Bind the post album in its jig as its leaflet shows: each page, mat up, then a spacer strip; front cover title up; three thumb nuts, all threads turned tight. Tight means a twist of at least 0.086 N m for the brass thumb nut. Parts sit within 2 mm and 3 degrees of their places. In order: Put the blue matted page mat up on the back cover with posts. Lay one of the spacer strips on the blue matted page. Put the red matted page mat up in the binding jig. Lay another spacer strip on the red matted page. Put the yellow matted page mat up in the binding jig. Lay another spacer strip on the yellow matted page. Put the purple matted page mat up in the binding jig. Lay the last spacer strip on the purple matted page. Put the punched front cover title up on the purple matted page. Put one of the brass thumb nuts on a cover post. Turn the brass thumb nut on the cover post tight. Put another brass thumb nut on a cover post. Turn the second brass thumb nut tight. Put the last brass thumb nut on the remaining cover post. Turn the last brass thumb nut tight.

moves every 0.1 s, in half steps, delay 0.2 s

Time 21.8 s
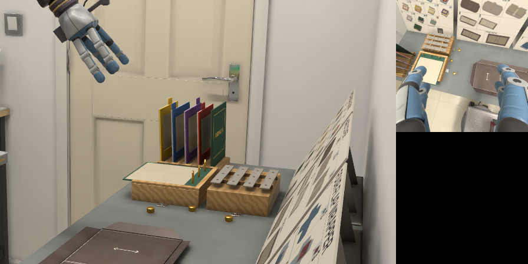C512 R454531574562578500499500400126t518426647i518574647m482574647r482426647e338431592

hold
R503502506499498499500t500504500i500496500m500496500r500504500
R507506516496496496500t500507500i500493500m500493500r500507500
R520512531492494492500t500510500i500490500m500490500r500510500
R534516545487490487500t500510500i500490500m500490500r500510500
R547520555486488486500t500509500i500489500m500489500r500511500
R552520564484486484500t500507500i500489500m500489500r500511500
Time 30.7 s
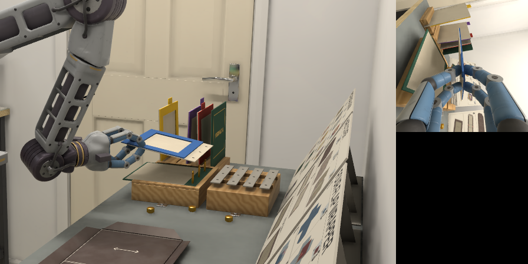C512 R464582617576500565508401491000t518494646i518509646m482508646r482494646e447494569

R500516500
R500522500499498501500
R499526501497498503500
R499526499497498503500
R499522499497498503500
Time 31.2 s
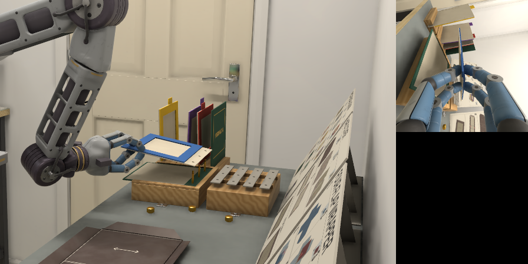C512 R463586617575501566508401492000t518494646i518509646m482508646r482494646e448497568

R500516500499500504500t500528482i500458467
R501512501501500507500
R503510500503500508500
R503508497503500511500
R504506499503500511500
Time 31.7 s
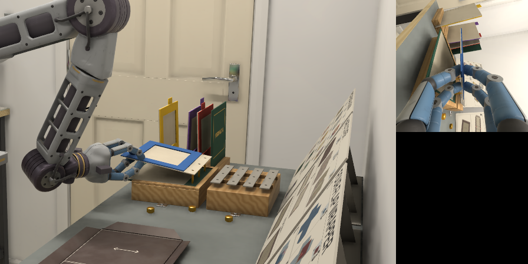C512 R463591617574504567512401493000t518494646i518508646m482508646r482494646e449500568

R504504499503500508500
hold
hold
hold
R501500501493498504500t500515493i500476487m500477488r500522488
R503502506482496507500t500501500i500499500m500499500r500501500
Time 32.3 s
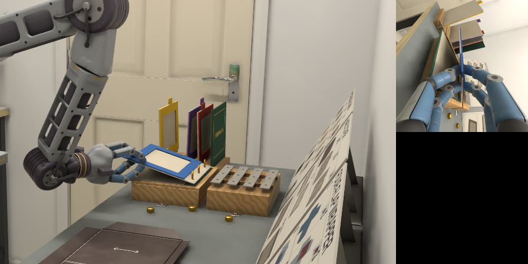C512 R464592617574509567520402491000t518494646i518508646m482508646r482494646e448498568

R503502508469488511500t500499500i500501500m500501500r500499500
R503504508459482515500
R503504500456480518500t500500499i500500499r500500499
R500504492458480517500t500499499i500500499m500501500
R496500473469484511500t500496499i500503499m500505500r500497499
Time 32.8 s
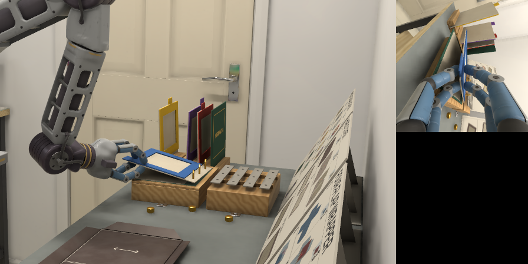C512 R464593617569525569526404509003t518492647i518511647m482510646r482491647e442484570

R494498463482492507500t500494500i500504500m500506500r500495500
R499492459489500506500i500504500r500494499
R507486462487508507500t500496501i500502501m500502501r500496501
R528476469480520511500r500499500
R551466480475530517500t500500501m500499500
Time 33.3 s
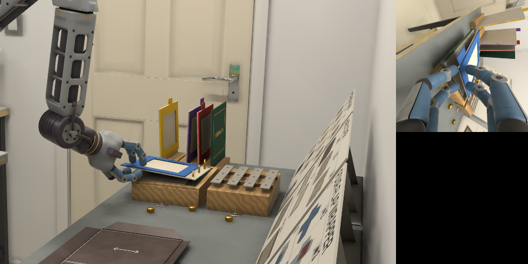C512 R463594611556551565533414539013t518485646i518514646m482515646r482486646e431468569

R569458496473540524500t500501500r500501500
R579458511476548527500
R583464530476544527500
R582474540475534528500
R576480543470520530500
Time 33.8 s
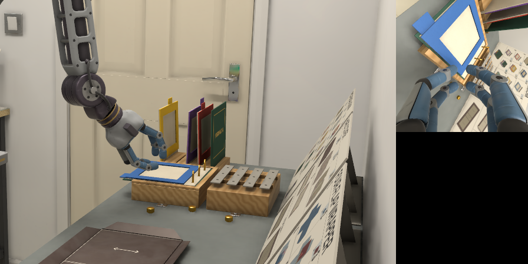C512 R475587605560570539556429542015t518485647i518515647m482515646r482485646e415451585

R572486538466510528500
R571492531466510531500
R571498528472518531500
R568504528484532530500
R564512527496546527500
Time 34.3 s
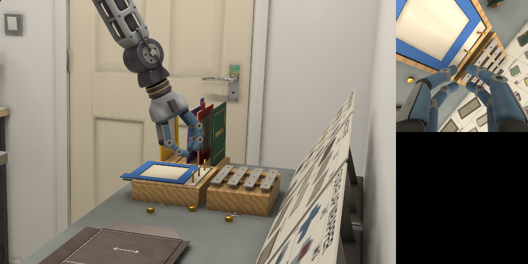C512 R498583614541591501582462543014t518485647i518515647m482515646r482485646e415452602

R559516526508554525500
R555518524517558523500
R547522518521556521500
R537524511520548520500
R525522506516534516500
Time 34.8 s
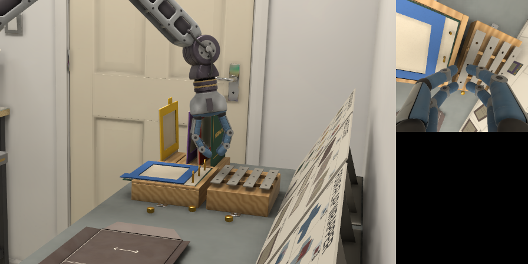C512 R513585620516598489598485510014t518485647i518515647m482515646r482485646e431469609

R513516504510522510500
R504508501
R503502500501502501500
R500502500
hold
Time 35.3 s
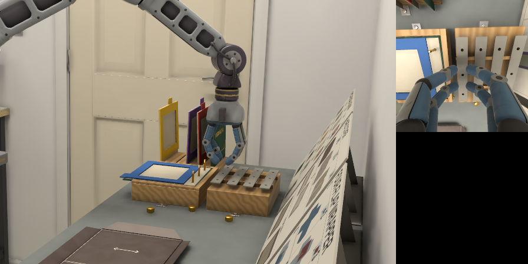C512 R519590623500600500597500475014t518485647i518515647m482515646r482485646e440480607

hold
hold
R500504500t500496500i500503499m500504500r500496500
R501510499i500504499
R500518497i500504500m500504500r500496500
R500522497
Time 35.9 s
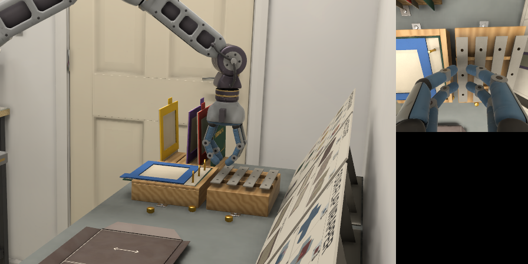C512 R519590623500600500597500475015t518484647i518516647m482515646r482485646e440480607

R500522500
R500520500
R500514500
R500510500
R500506500
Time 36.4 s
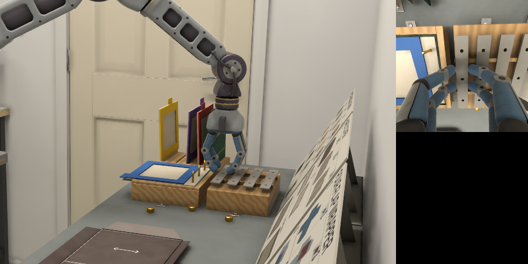C512 R520595623499600500597501475022t518481647i518519647m482519646r482481646e442483607

hold
R500500500500502500500
hold
hold
Rt500502500i500498500m500499500r500501500
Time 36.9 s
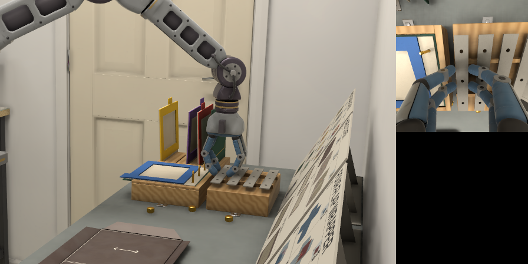C512 R520597623499600500597501474022t518481647i518519647m482519646r482481646e442484607

Rt500505500i500495500m500496500r500505500
hold
Rt500501500i500499500m500496500r500505500
Rt500503499i500495498m500497499r500503499
Rt500506497i500490496m500493497r500508497
hold
R500496500t500506498m500493498r500508497
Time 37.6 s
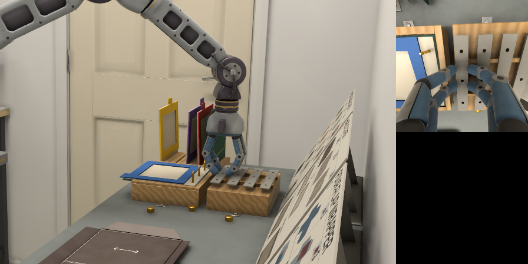C512 R520597623499600500597501474018t518484647i518517647m482517647r482484647e442484607

R497492500i500493497m500494498r500507497
R493478501t500504499i500491497m500492498r500509497
R484470504500500503500t500505498i500490496m500491496r500510496
R472472508503500514500t500506497i500489496m500490496r500511495
R465482510506500523500
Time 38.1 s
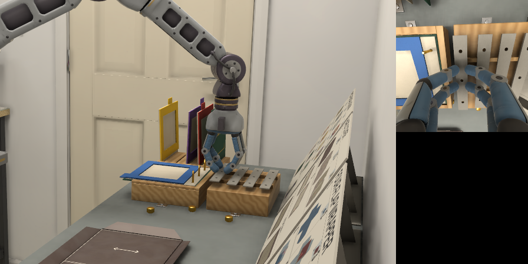C512 R519595623499600500597501474009t518488645i518513645m482513645r482486646e441482607

R470492507507500524500
R480498506506500520500t500506498
R490500504503500511500
hold
hold
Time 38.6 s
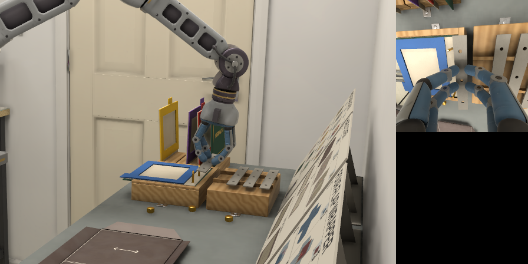C512 R512590625485599504595516474008t518488645i518512645m482513645r482486646e441482607

hold
R497500500
R493502501
R490502504
R490502504
R489500503
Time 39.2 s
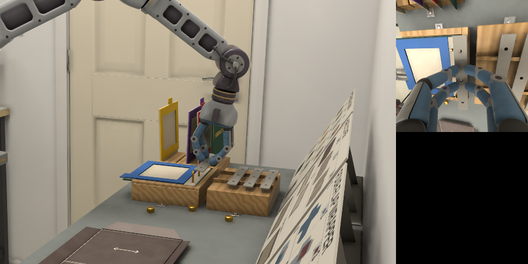C512 R510590626482598505595519474008t518488646i518512646m482513645r482486646e441482607

R489502503
R489502503499500501500
R489502503
R489500503
R493502501
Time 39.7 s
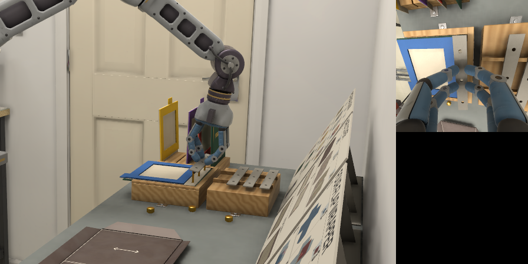C512 R507591627481598504595519474008t518488646i518512646m482513645r482486646e440480608

R499506501
R500506500
R500506500
R500508500
R500510500
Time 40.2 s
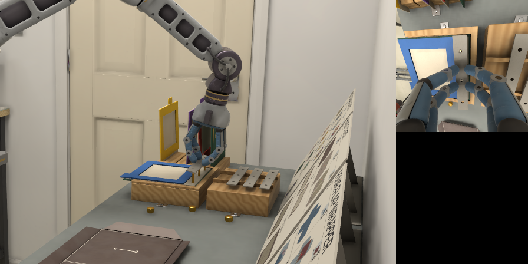C512 R505592627481598504595519474008t518488646i518512646m482513645r482486646e440480608

R500510500
R500508500
R500506500500500497500
R497504500499500493500
R497506500497500489500
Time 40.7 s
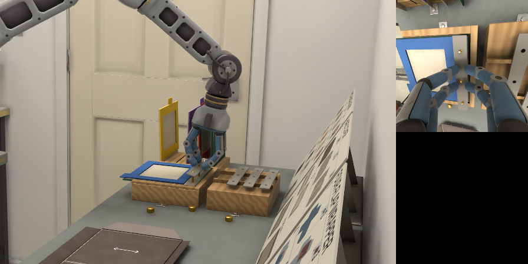C512 R505594627481598504595519474008t518488646i518512646m482513645r482486646e440481608

R497508500497500489500
R499510501499500490500
R499510501499500490500
R497512500497500489500
R496510501497500489500
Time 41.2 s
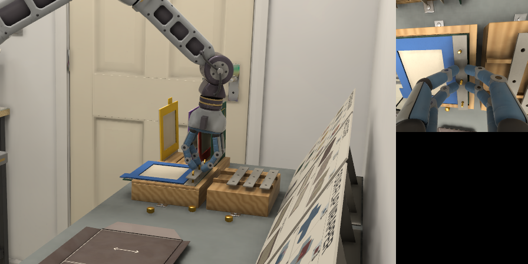C512 R505596627489599502596512474008t518488646i518512646m482513645r482486646e438478609

R497510503497500489500
R499508501497500492500
hold
hold
hold
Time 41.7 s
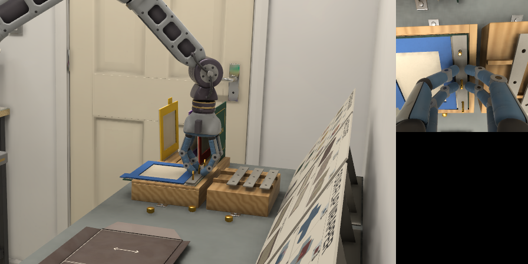C512 R505599627499600500597501474008t518488646i518512646m482513645r482486646e436475610

Ri500491496m500491496r500511496
Rt500501499i500496498m500497498r500505498
Rt500495500i500503500m500503500r500498500
Rt500493501i500507501m500506501r500495501
Rm500507502
Rm500505501
R500498500
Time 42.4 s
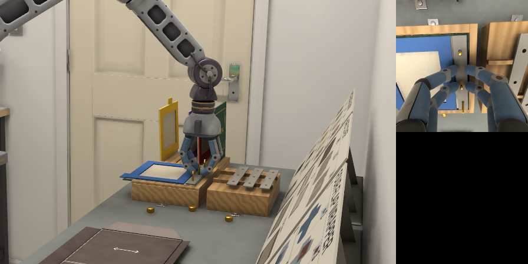C512 R505599627499600500597501474014t518484646i518514645m482515645r482485646e436475610

R500492500
R500480500499500499500m500499500
R500460503497500497500
R499444507493500493500
R496436510486502483500
